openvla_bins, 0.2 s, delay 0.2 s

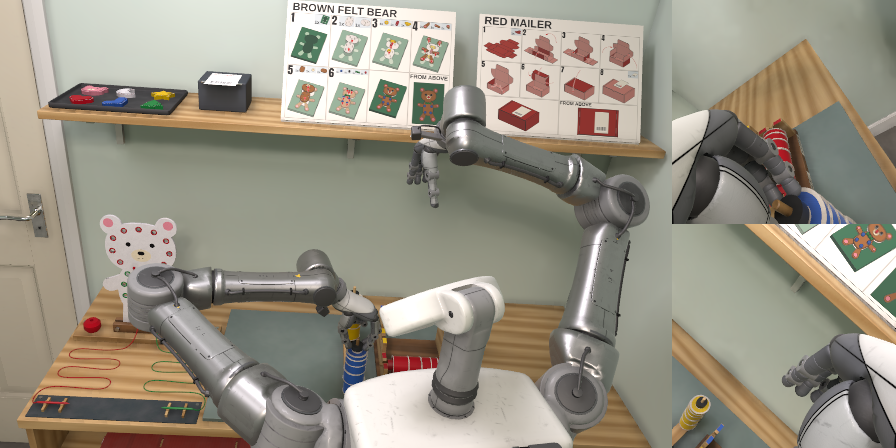R 186 -74 1216, -7 89 45, -18 -46 87, 104, tips 9 -10 133, 25 112 135, 6 113 135, -11 113 131. L 52 285 1348, -6 87 49, -98 3 -18, 23, tips 15 -30 133, 26 -69 135, 7 -70 135, -11 -46 60. Base. Camera 1058, 7 -89 -46

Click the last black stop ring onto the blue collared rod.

128 128 128 128 128 128 255 128 128 128 128 128 128 128 128 128 128 128 128 127 122 125 125 128 128 67 128 128 128 128 128 128 128 128 128 128 128 130 128 128 128
